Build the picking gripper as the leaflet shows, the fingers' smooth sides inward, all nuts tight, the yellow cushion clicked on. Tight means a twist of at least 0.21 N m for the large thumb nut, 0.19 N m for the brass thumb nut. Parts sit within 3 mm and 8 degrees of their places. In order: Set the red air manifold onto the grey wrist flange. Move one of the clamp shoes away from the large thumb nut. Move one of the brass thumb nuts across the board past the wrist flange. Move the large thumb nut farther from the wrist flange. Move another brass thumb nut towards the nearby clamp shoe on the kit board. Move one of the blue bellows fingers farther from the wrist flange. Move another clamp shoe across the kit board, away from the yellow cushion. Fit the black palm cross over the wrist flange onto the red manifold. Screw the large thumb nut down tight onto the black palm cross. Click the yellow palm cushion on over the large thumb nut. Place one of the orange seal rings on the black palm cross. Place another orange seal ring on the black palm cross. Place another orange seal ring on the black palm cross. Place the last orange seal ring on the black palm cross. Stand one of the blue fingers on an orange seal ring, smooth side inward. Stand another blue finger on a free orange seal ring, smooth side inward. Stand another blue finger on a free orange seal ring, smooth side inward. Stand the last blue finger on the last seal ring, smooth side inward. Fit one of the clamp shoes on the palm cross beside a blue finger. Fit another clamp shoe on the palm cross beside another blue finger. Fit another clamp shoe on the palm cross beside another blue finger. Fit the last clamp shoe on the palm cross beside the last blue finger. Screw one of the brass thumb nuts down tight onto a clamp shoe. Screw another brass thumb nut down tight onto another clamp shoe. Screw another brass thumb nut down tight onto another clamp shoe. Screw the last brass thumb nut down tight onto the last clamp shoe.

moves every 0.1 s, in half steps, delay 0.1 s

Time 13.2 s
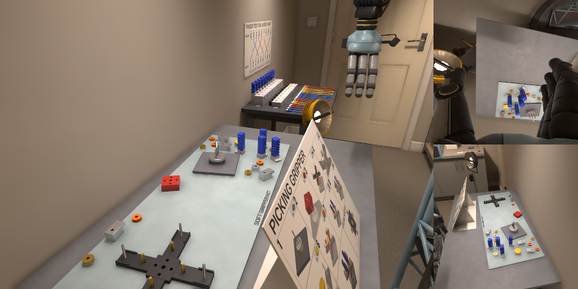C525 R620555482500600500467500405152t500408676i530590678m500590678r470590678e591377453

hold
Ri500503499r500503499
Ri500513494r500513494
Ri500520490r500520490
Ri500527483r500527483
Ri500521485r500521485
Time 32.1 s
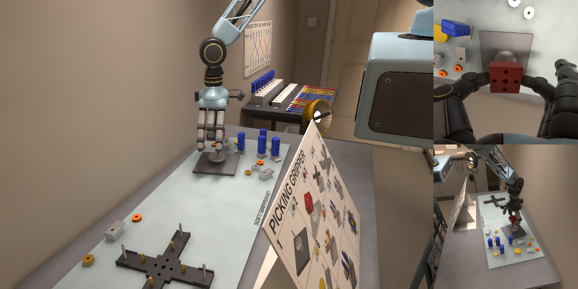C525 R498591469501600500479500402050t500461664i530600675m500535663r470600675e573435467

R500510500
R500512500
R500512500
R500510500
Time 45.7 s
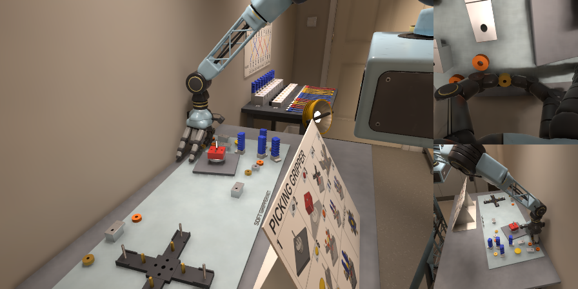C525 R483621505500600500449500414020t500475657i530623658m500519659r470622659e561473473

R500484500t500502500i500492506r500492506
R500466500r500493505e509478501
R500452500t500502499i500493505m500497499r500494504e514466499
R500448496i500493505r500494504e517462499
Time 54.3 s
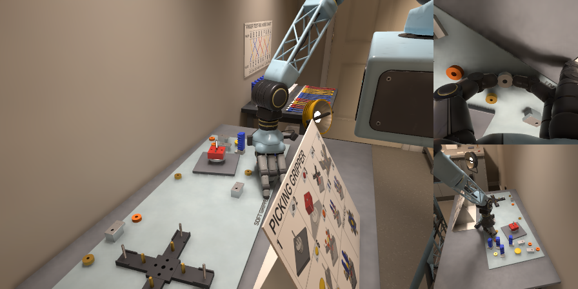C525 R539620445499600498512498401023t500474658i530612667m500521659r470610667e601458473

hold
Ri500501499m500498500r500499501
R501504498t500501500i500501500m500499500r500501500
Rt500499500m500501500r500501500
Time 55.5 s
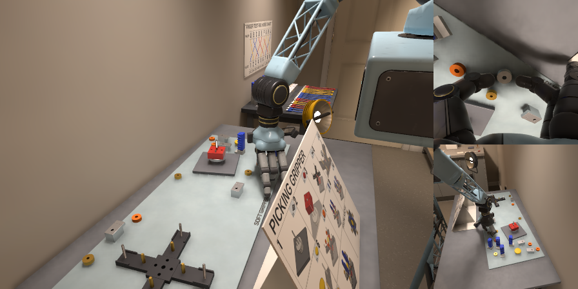C525 R539617445500600500513500401037t500468658i530617663m500528660r470616664e602455473

R448472520504488500500i500503497m500499500e448470497
R434486526504484498500i500505496m500501500e436486502
R437498523504484498500m500500501
R459502515i500505496m500500501
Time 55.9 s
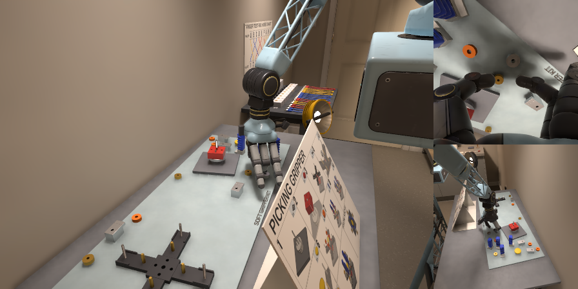C525 R530611448500600502520502402036t500469657i530620661m500528660r470624657e593449472

Rm500499500
Rm500500499r500500499
hold
R500504500i500502498r500502498
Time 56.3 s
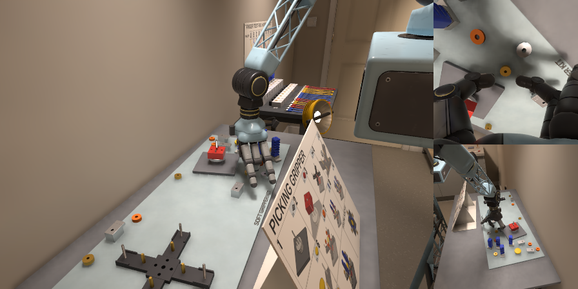C525 R525612450500600503524503403036t500469657i530623658m500528660r470624658e588449472

R500518500
R500536500497500501500
R499546502e497544510
R499546502497500501500i500503497e501542510
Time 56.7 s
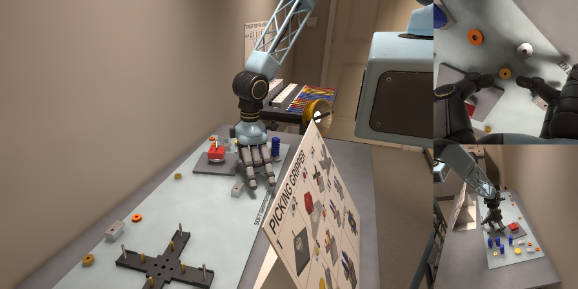C525 R525615450500600502524502403036t500469657i530623659m500529660r470623659e587452473

R500528500497500501500e501528505
R500510500
Rt500502501i500502498m500500501r500502498
Rt500505501m500496501
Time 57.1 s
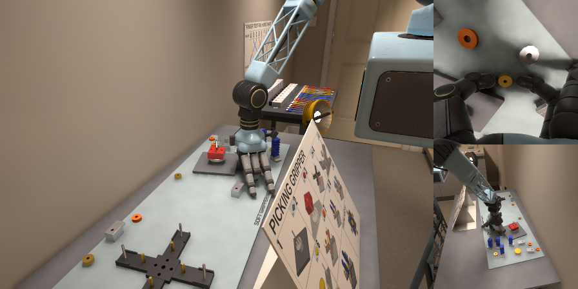C525 R525621450500600500524500403036t500469657i530623659m500528659r470623658e587458474

hold
Rm500496501
Rt500503500m500496501
Rm500496500
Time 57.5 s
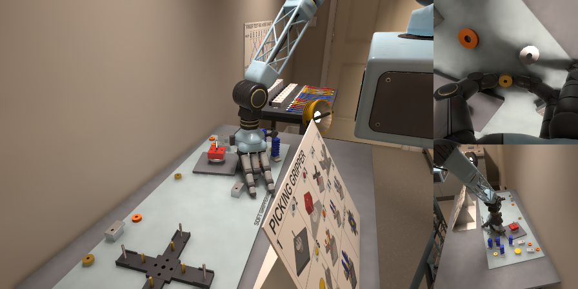C525 R525621450500600500524500403027t500473658i530622659m500524659r470622659e587458474

Rt500503500m500496500
Rt500503500m500496500
Rt500499500m500500501r500502498
Rt500500499i500500499m500498499r500500499
R500500500i500497502r500497502
R500490500t500502500i500496503m500497500r500496503
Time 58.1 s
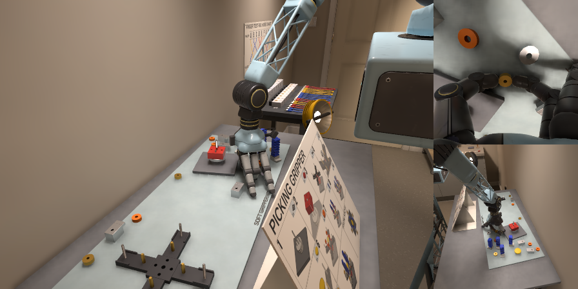C525 R525621450500600500524500403022t500475657i530622660m500521659r470621660e587458474

R501480503i500496503r500497503
R501472503m500497499r500499501
R500470496i500502499m500496498r500501499
R498474473t500502499e507488497
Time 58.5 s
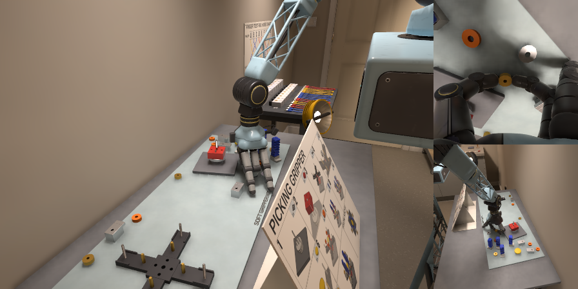C525 R525618450500600500524500403022t500475658i530612667m500520660r470616665e587454473

R497484450
R498498436i500501499r500498501
R496508440r500497502
R497520459i500499501r500496503
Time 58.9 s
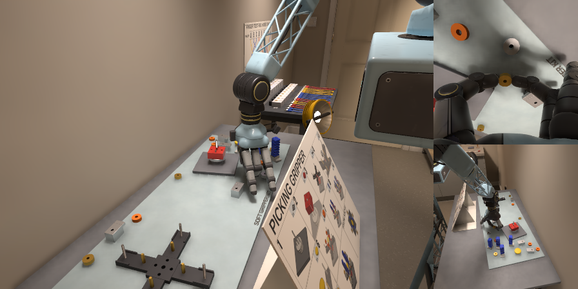C525 R525614442500600501524501403021t500475658i530615665m500520660r470615665e587454473

R499526486i500497502r500496503e499536506
R501530498i500498501r500497502
R502528501
R500518500i500498501
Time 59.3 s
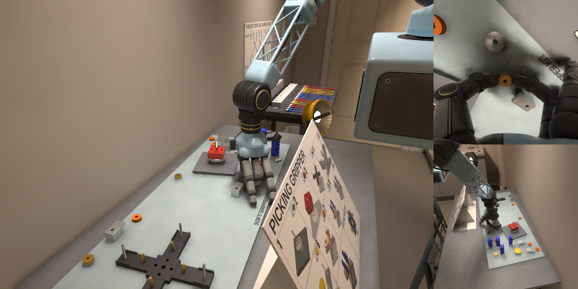C525 R524619437500600500524500403021t500475657i530612667m500520660r470611668e586460474

R501512498i500496502
hold
hold
Rt500502500m500497499
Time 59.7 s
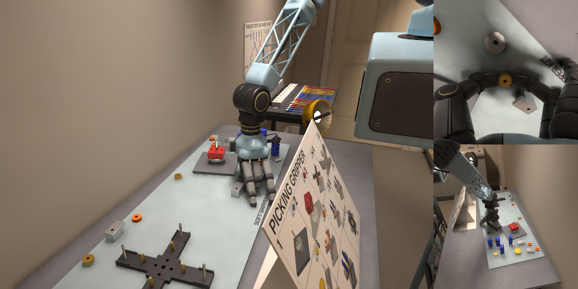C525 R524621437499600497524497403021t500475657i530610668m500520660r470612667e586461474

R501506498t500501500i500500501m500499500r500499501
Rt500499500i500501500m500501500r500501500
R501504498r500500499
Rt500498500i500501499r500500499
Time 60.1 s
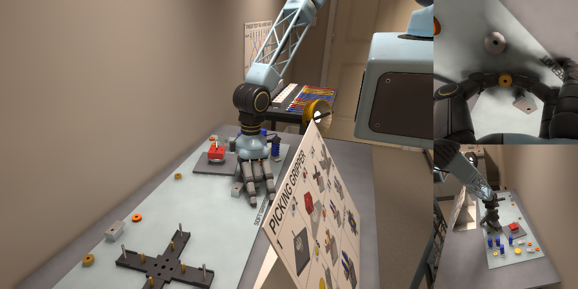C525 R524621437500600497524498403023t500475658i530611668m500521660r470614666e586461474

R501498498m500501500r500498501
R501480498t500496500m500503500
R500458500504502500500t500494500i500503497m500507500r500500501
R500438507503514499500t500496500i500508494r500507495e518448490
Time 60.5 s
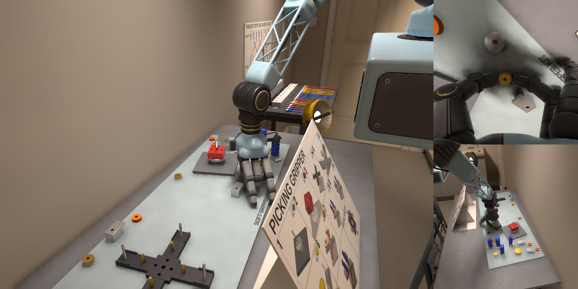C525 R524618437500600499524499403027t500472658i530612667m500523660r470613666e586460474

R500430516503528499500t500501500i500510493m500501500r500509493e530444488
R499432525500550500500t500499500i500508494m500502500r500506495e540450487
R498436534500572500500t500498500i500505496m500503500r500505496e548458487
R499442544498592499500i500502498m500503500r500504496e554468488
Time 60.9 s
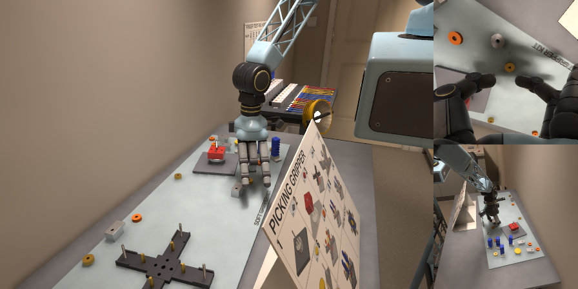C525 R524605441500600500498500400034t500470657i530622660m500528660r470621660e591449472

R499448548498602499500i500504496e551478489
R498454555498608499500i500503497r500504497e546482490
R498460555498608499500i500504496r500505496e538486490
R499466553498608499500r500503497e531488491
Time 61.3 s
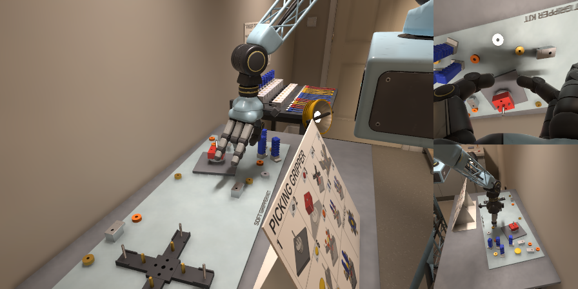C525 R524594451500600500431500427038t500468657i530622660m500530660r470623659e602444469

R497472552500608500500e526490492
R498478550500606500500r500501499e517494494
R498484550498604499500e514494497
R498490550498604499500e513496498
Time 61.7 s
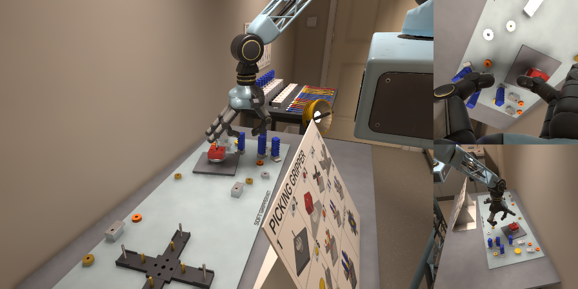C525 R524589461501600499400501496039t500468657i530622660m500530660r470623659e607441468

R498492550500602500500e505500499
R498496550500602500500r500502498e503500499
R499500548500602500500
R499504548500602500500e495502501
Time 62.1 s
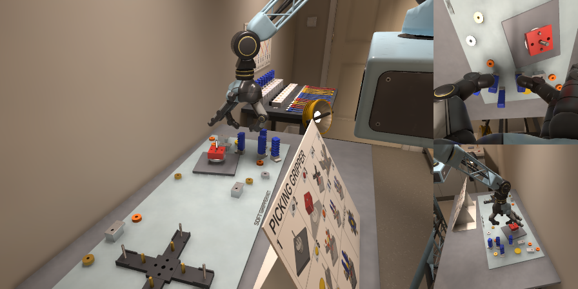C525 R523587471500600499423501564039t500468657i530622660m500530660r470623658e609441468

R498506550500602500500e496506502
R499510548498604499500e468484499
R499512548500604500500e453472497
R496514546500598500500
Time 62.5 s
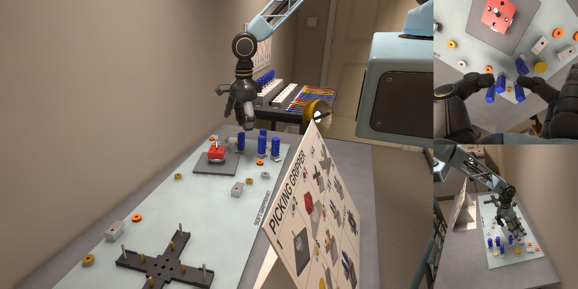C525 R523589482500600498487502599039t500468657i530622660m500530660r470623659e606440468

R499518541500588500500
R501518538500572500500e481506505
R496520526502552501500e487512506
R500524512500530500500
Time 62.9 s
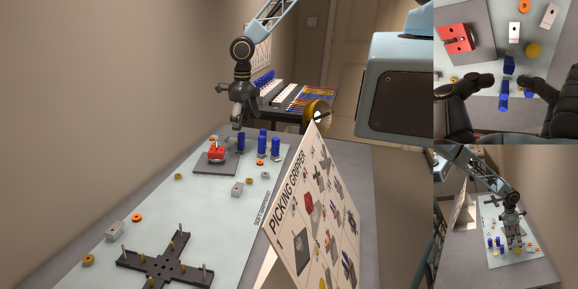C525 R523593490499600498545502589039t500468657i530622660m500530660r470623659e599439468

R501528505500512500500
R500524500
hold
hold
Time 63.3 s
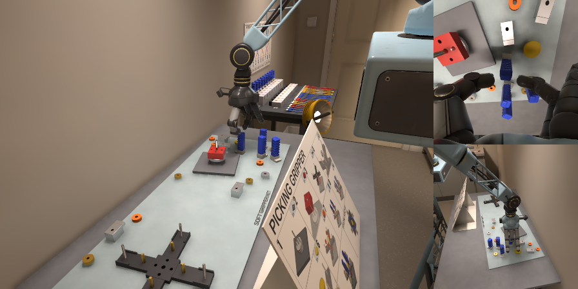C525 R523598491499600498553502585039t500468657i530622660m500530660r470623659e597442470

R500498500
hold
R500510500
R501528498503500499500
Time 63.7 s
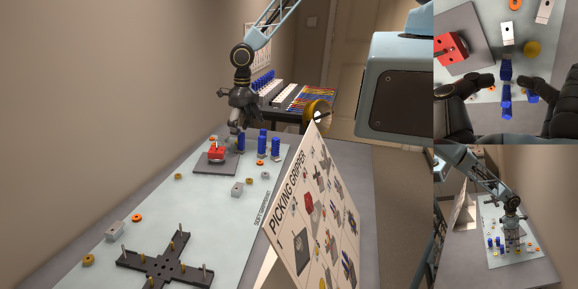C525 R523598491499600498553502585039t500468657i530622660m500530660r470623659e597442470

R501542498e483526509
R500546500503500499500e485530510
R501536498t500504501i500503497m500496500r500502498e486526508
R500518500503500499500t500505501m500495500e491510504
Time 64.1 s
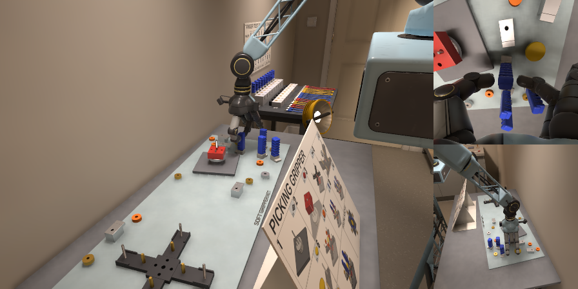C525 R523606491499600500553501585038t500468657i530622660m500530660r470623659e594447471

Rt500505500m500495500
Rt500504500m500495500
Rm500495500
Rt500503500m500495500
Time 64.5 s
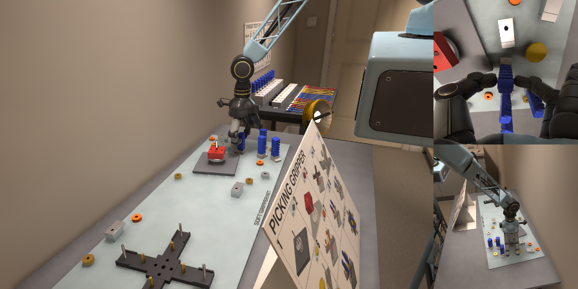C525 R523607491500600501553500585027t500473658i530621660m500524660r470622659e593448472

Rt500503500m500495500
Rt500499499m500499499
Rt500500498i500502498m500497498r500501499
Rt500502498i500498502m500495497r500497503
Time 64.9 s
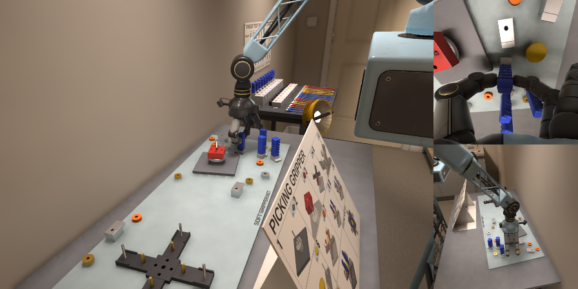C525 R523607491500600501553500585023t500474658i530621660m500521660r470622659e593448472

R501488498i500494505r500493506
R501468498t500504499i500492506m500495498r500491507
R500446500i500492506r500491506
R499434502i500494504r500493505e521456485
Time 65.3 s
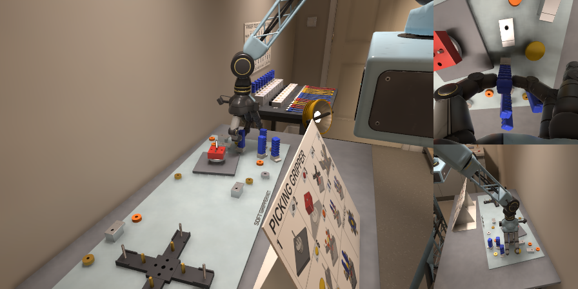C525 R523603491500600501553500585021t500475657i530614666m500519659r470614666e593446471

R495434492i500495504m500495499r500493504
R492440479498496499500t500503499i500495503r500492505
R482450456498490499500t500504499i500495503e496456484
R474460431500486500500m500495498r500494503e486460485
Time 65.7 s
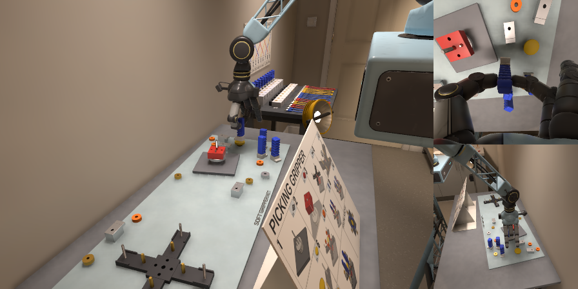C525 R522590488500600501551500586019t500475657i530607671m500518660r470605672e596436467

R464468409500482500500i500496502m500494498e471460485
R456476390498478499500e454466487
R452484381498476499500i500496502r500496502e444472488
R453494379498476499500e438480491
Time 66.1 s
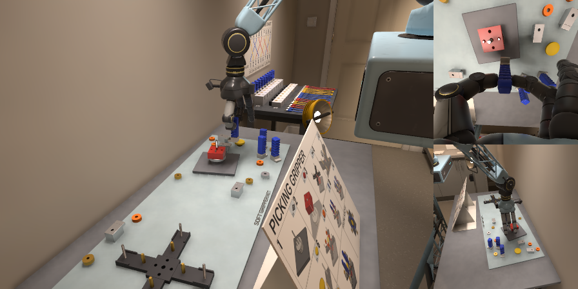C525 R514584469500600501539499592018t500476658i530602673m500518660r470600674e590428464

R455502380499476502500t500504499i500496502r500496501e432490492
R453512379497476501500e426502495
R453520379498476499500e417514499
R453528379498476499500e408530501
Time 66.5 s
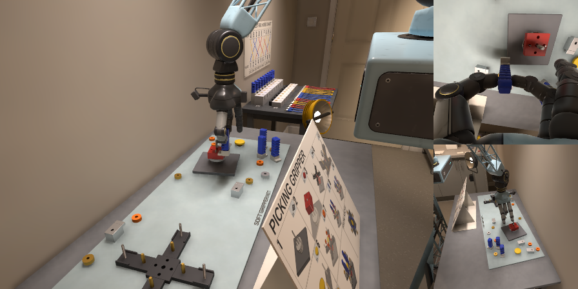C525 R505585444500600501523500597018t500477658i530599675m500518660r470595676e576425462

R456542386500478500500i500498501m500494497r500499501e407544503
R461554398499480502500e411558505
R469560416497484501500e421566507
R476562442499488502500e439568508
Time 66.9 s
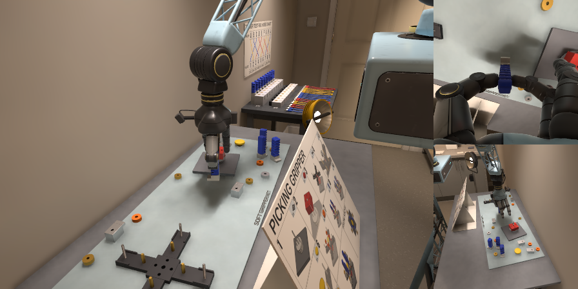C525 R496595422500600500507500600018t500477658i530597676m500518660r470594676e557433463

R487560467500494500500e460564509
R497552486e478556510
R499536497
hold
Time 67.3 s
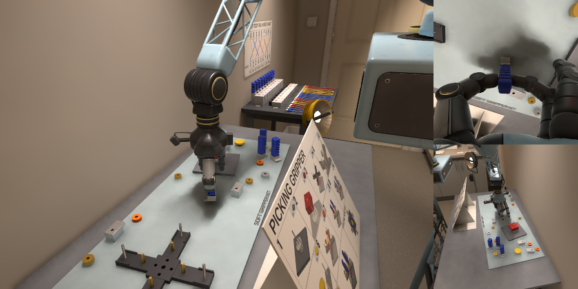C525 R494606416500600500504500600018t500477658i530597676m500518660r470594677e547446464

R500504500
hold
hold
Rt500501500m500497499
R500498500t500500501m500499500
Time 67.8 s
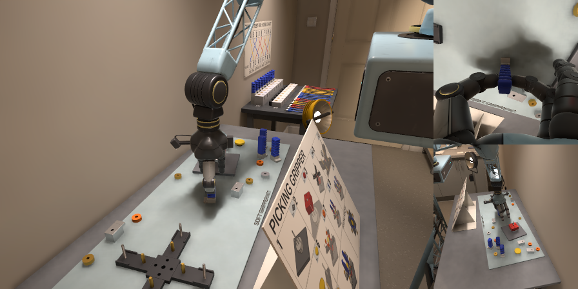C525 R494607416500600500504500600017t500477658i530597676m500518660r470594677e547448465

Rt500499500m500501500
hold
Rt500499499m500501499
Rt500499499
Rt500494500i500502499m500505499r500502499
R500494500t500490502i500514492m500511500r500516492
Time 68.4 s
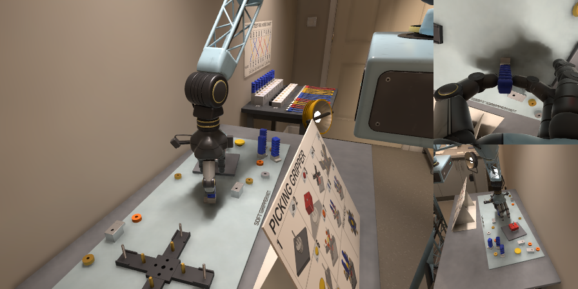C525 R494607416500600500504500600022t500475658i530597676m500520660r470594677e547448465

R500478500t500491500i500520487r500520489
R500462500t500496500i500520486m500506501r500518489
R500448500t500500499i500514489r500513490
R502444501500498500500t500497500i500509493m500505500r500511491
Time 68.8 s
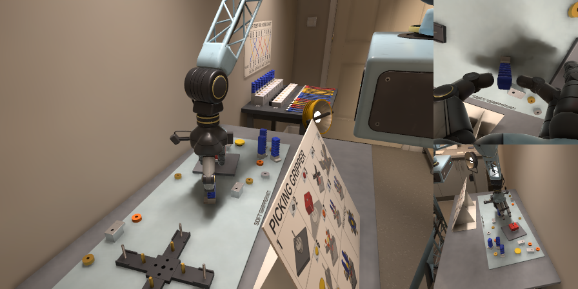C525 R494603416500600500504500600040t500466658i530615665m500530660r470612667e547444464

R503446514500494500500t500493505m500508505r500508493
R505454531500488500500t500493508i500503498m500509508r500505496e532452489
R507462555500476500500e544460496
R511470576500468500500t500498503r500501499e552464498
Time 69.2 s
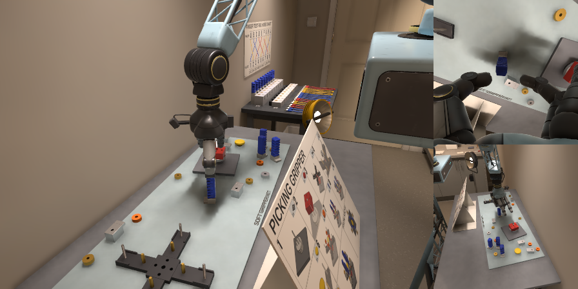C525 R494592419499600501499499600053t500461662i530624657m500538665r470623658e552433461

R515478593500462500500t500499501e556476503
R516486598498460499500t500499500e560490508
R516492603500458500500t500500499e562502514
R516496605500456500500t500500499e561512515
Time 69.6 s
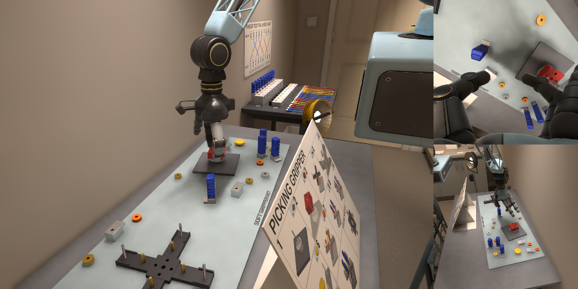C525 R497587436499600500474500597058t500458666i530625657m500540668r470624657e563428462

R517502608502454501500t500499500e560518517
R516508610502454501500e556530519
R517514612503454499500e552542522
R517520615501452498500e549550522
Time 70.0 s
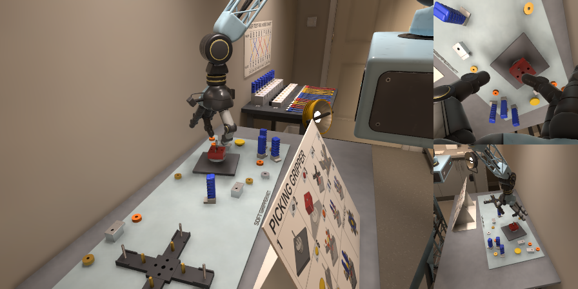C525 R500588458499600499445500583059t500458666i530625657m500540668r470624657e576432466

R517530615500452500500e542558523
R519538616502452501500e540566524
R518544611503454499500e532570521
R517548601503458499500e519570518
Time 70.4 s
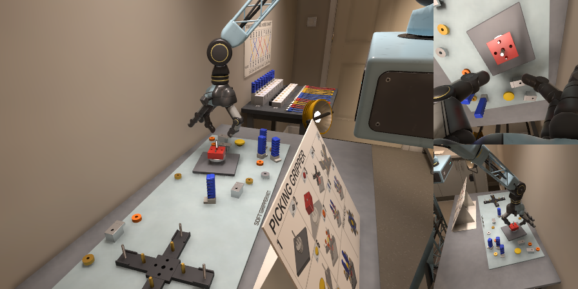C525 R504593481500600498420501560059t500458666i530625657m500540668r470624657e586444471

R510548581502466501500e512562514
R508546556503476502500e507552511
R506542534503484502500
R501534514
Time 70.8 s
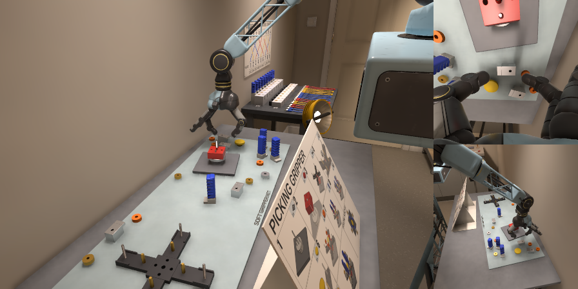C525 R507603498500600498408501538059t500458666i530625657m500540668r470624657e589458474

R498524503
R498512499
hold
hold
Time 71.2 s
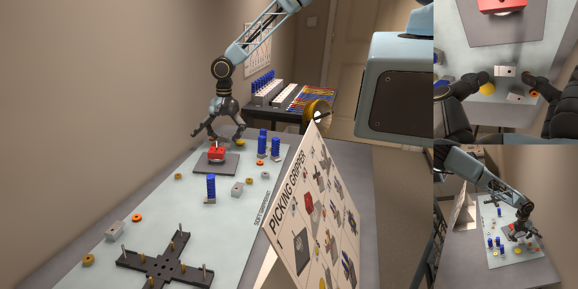C525 R507608500500600499406500535059t500458666i530625657m500540668r470624657e588462475

hold
R503520499501500498500
R503540499e491528504
R503552499e492538505
